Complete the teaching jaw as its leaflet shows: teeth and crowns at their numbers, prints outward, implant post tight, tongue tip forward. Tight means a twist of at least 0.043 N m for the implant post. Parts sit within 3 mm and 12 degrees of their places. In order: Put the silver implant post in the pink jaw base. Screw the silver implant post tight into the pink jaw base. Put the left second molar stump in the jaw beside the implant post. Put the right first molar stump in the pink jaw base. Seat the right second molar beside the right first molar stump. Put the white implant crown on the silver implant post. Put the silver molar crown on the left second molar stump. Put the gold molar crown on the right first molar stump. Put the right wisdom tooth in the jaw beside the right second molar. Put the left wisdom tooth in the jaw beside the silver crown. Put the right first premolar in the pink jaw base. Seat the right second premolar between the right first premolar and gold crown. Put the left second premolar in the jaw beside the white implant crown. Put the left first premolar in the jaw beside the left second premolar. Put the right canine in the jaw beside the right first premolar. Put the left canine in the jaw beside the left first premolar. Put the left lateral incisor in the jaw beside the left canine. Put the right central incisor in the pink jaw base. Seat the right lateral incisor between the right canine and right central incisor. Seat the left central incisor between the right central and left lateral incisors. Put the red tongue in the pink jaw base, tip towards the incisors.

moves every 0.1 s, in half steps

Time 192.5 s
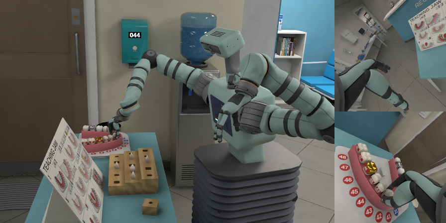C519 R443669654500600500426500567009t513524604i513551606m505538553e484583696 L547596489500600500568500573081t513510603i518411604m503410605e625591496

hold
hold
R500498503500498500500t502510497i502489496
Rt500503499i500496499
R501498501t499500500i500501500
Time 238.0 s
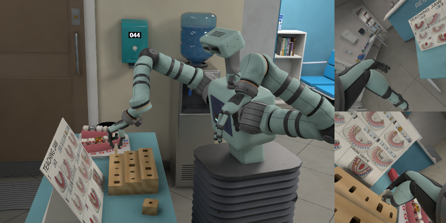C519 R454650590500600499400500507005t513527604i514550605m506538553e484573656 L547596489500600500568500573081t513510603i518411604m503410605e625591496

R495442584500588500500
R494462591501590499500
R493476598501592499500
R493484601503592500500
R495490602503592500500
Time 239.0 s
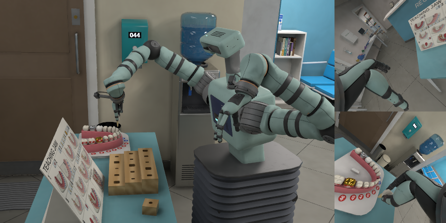C519 R449640642500600498522502598005t513527604i514550605m506538553e486569674 L547596489500600500568500573081t513510603i518411604m503410605e625591496

R493518598503590500500
R493524593501590499500
R495538581501584499500
R497550567500572500500t502512496
R500554545500550500500
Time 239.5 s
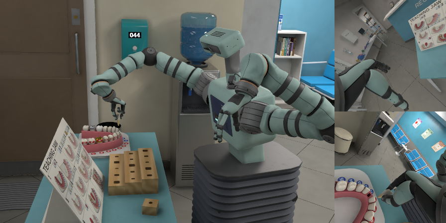C519 R447650665500600500586500552005t513527604i514550605m506538553e483580690 L547596489500600500568500573081t513510603i518411604m503410605e625592496

R500552524500528500500
R502540510501514501500
R503524503
hold
R501500501
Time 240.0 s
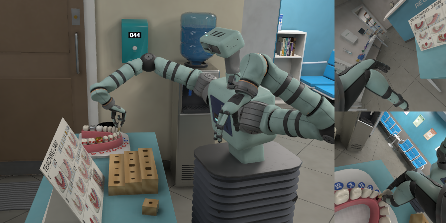C519 R447660669500600500592500539004t513527604i514550605m506538553e482586693 L547596489500600500568500573081t513510603i518411604m503410605e625592496

hold
hold
R503506500
R504518498499500499500
R503528500
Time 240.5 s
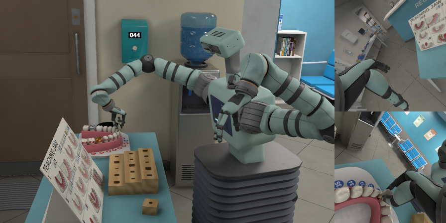C519 R447663668500600500592500539004t513527604i514550605m506538553e481588692 L547596489500600500568500573081t513510603i518411604m503410605e625591496

R501532501
R503530500
R503524500
R501512501
hold
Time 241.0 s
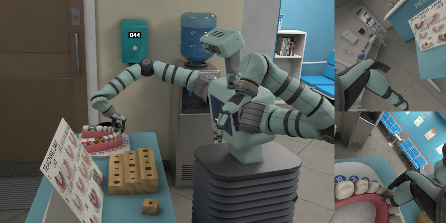C519 R447669668500600500592500539004t513527604i513550605m506538553e480592692 L547596489500600500568500573081t513510603i518411604m503410605e625591496

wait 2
Rt501506498i501494498
R501500501500502500500t500499500i500499500
Ri500501500
Rt500498500i500501500
R500498503t500498500i500502500
R501494501t500497500i500503500
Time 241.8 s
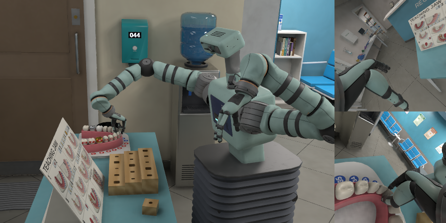C519 R447669668500600500592500538008t513524604i513552606m506538553e480592692 L547596489500600500568500573081t513510603i518411604m503410605e625591496

R503478503t500492500i500509499m500499504
R503462505499504501500t500494500m500500505
R498448523499524501500i499506500m500500505
R495442544500550500500m500500505
R491458564501570499500m500500505
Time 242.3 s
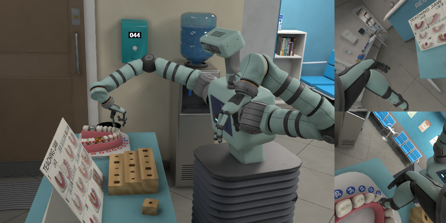C519 R447659673499600500598501519018t513518604i513561605m506537558e483588697 L547596489500600500568500573081t513510603i518411604m503410605e625592496

R488478580499580499500m500499504
R488488589499584499500m500500502
R490490590500584500500m500500501
R491490583500580500500
R490492571500572500500
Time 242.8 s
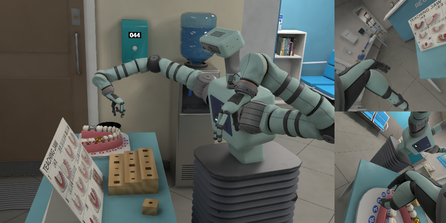C519 R443655696500600499583499444019t513518604i512561605m506537562e491592712 L547595489500600500568500573081t513510603i518411604m503410605e625592496

R492492554500558500500
R495492539500544500500
R498494523501530501500
R501496511501518501500
R503496505500508500500
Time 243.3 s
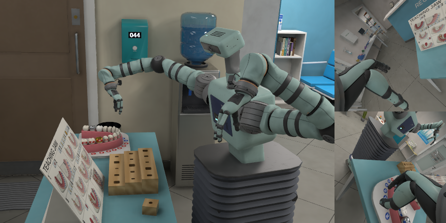C519 R441654706500600500556500417019t513518604i512561605m506537562e495593718 L547596489500600500568500573081t513510603i518411604m503410605e625591495

hold
hold
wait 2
R501496499
R503496497
hold
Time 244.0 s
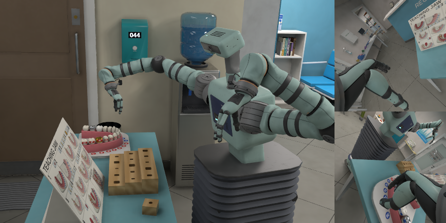C519 R441654706500600499555500416019t513518604i512561605m506537562e496593719 L547596489500600500568500573081t513510603i518411604m503410605e625591495

hold
hold
B501500503
B505502513
B510504527
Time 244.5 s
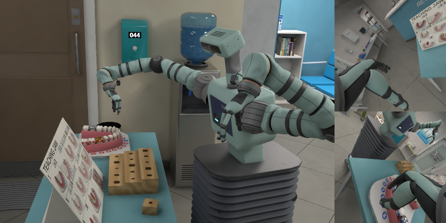C519 R438654701500600499557499418019t513518604i512561605m506537562e493593716 L549595488500600500566500575081t513510603i518411604m503410605e626591495

B514506541
B518508553
B522509561
B524510568
B525511571
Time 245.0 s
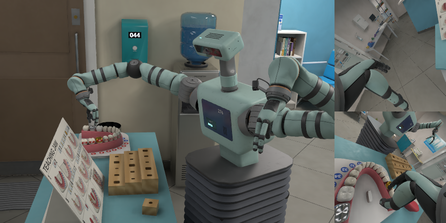C519 R414654656500600499574499433019t513518604i512561605m506537562e467593686 L570596473500600500548500588081t513510603i518411604m503410605e643591498

B525511571
B524510569
B522509563
B519508554
B515507543
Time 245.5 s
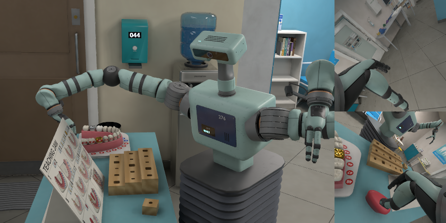C519 R401654604500600500588500452019t513518604i512561605m506537562e444593645 L596596463500600500526500597081t513510603i518411604m503410605e662592506

B510504529
B505502515
hold
hold
hold
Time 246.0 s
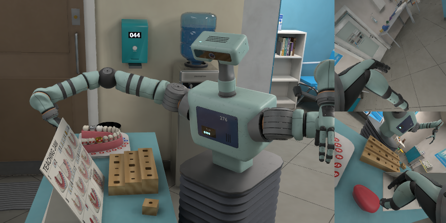C519 R401654596500600499590500456019t513518604i512561605m506537562e441593635 L601595463500600500522500598081t513510603i518411604m503410605e666592508

hold
hold
hold
hold
R503500503
